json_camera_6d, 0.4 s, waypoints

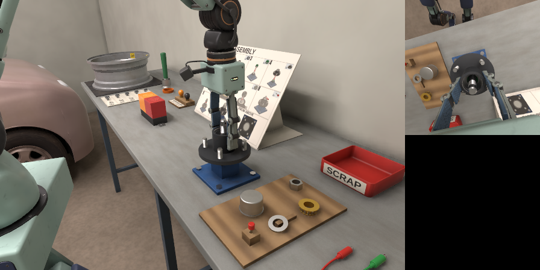R 54 2 698, 7 90 43, -49 -34 80, 57. Camera 415, -6 -90 -42
{"arm": {"position": [0.054, 0.002, 0.698], "rotation": [-0.868, 0.263, -0.422, -0.493, -0.343, 0.800], "gripper": 0.057}}

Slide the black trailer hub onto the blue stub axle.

{"arm": {"position": [0.054, -0.002, 0.696], "rotation": [-0.868, 0.260, -0.423, -0.493, -0.343, 0.800], "gripper": 0.045}}
